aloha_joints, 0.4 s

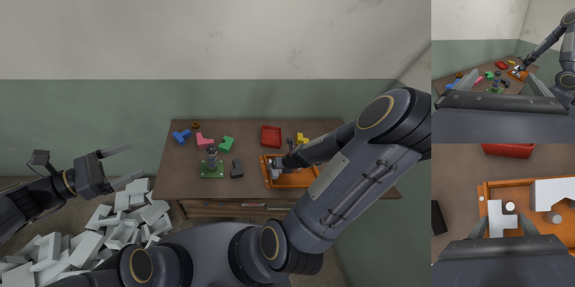R joints 13 20 -23 126 20 8 132, 380 -375 42, 35 -1 -94, -13 -99 -4, 71. L joints 20 -15 -13 132 63 80 60, 317 175 348, 45 -88 -13, -88 -46 10, 110. Torso joints 511. Camera 47 -13 700, 63 -10 -77, -17 -99 0
[0.353, -0.259, -0.234, 2.298, 1.100, 1.403, 1.054, 1.00, 0.234, 0.343, -0.399, 2.199, 0.342, 0.137, 2.312, 0.64, 0.511]

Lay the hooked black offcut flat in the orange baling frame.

[0.353, -0.259, -0.234, 2.298, 1.100, 1.403, 1.054, 1.00, 0.147, 0.311, -0.477, 2.204, 0.318, 0.169, 2.349, 0.64, 0.511]
